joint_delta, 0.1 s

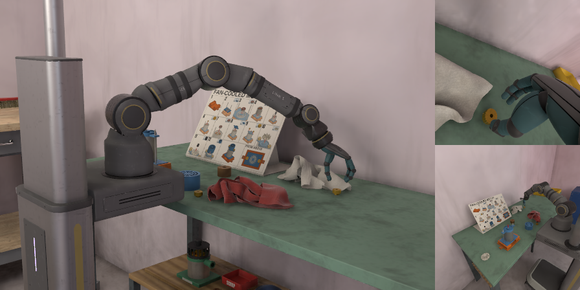R joints 17 59 -15 63 -7 26 32, 612 -297 52, 0 0 -100, 67 -74 0, 37, tips 13 14 104, 20 64 105, 6 64 105. Torso joints 592. Base. Camera -707 -1181 463, 67 72 -20, 73 -68 1

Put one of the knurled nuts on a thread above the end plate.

R499503499502500496502500t500500500i500500500m500500500 B500500500
